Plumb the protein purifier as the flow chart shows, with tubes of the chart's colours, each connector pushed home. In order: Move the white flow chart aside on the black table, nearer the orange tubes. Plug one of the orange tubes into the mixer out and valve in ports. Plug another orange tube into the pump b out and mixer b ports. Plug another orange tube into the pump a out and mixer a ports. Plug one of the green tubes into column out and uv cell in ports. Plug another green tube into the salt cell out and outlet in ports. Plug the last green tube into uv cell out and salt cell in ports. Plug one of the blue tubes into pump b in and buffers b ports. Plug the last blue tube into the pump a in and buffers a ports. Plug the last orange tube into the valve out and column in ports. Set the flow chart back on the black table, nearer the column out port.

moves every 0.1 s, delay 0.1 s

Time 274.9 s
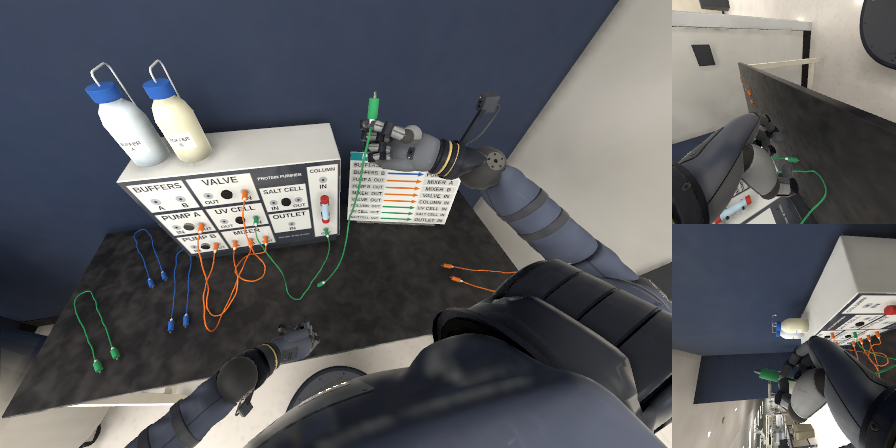C552 R512546336420450466445538574000t517536607i519552608m507544565r490543558l478541553e618593282 L475671291492564576402479507021t516478607i517428608m507457574r490460566l479461559e400619203 E474552

L498493506
L496486513
L495479524498498503500
L496475532496496507500
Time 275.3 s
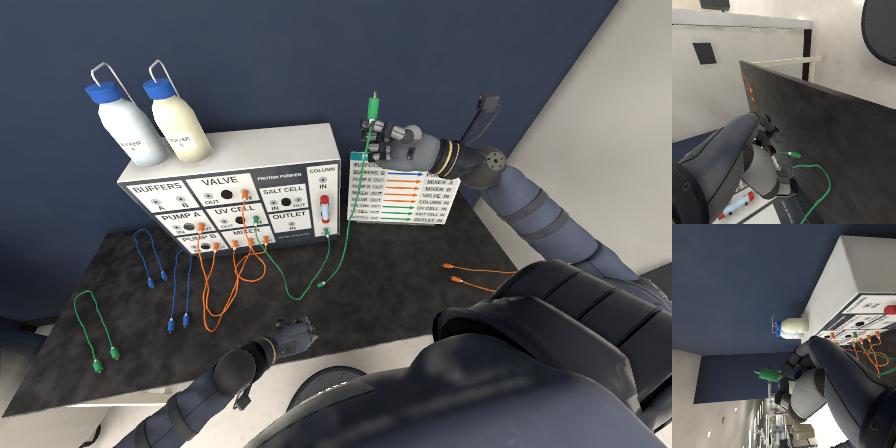C552 R512546336420450466445538574000t517536607i519552608m507544565r490543558l478541553e618593283 L474666296490565575403478506021t516478607i517428608m507457574r490460566l479461559e399619209 E474552

L499476537492491513500
L503484539490487520500
L512502535491486525500
L520521528495487526500
